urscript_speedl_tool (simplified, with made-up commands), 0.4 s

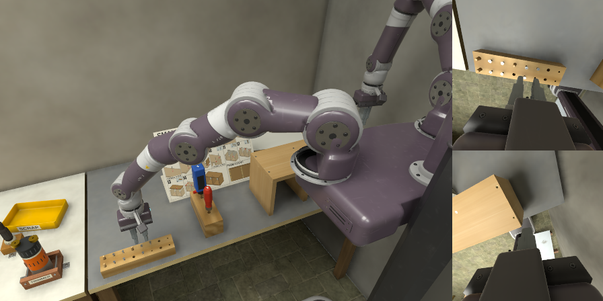R 514 536 956, 0 100 -1, 99 0 17, 0. L -290 754 593, 0 100 0, 93 1 37, 20. Base. Camera 1659, -1 57 82, 100 2 0

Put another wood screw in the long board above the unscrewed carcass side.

right: speedl(in_tool([0.002, -0.008, -0.001, -0.01, 0.00, 0.00]), a=5)
right: rq_move(255)
left: speedl(in_tool([0.003, -0.006, 0.005, -0.01, 0.00, 0.00]), a=5)
left: rq_move(201)
set_base([0.001, 0.001, 0.001])
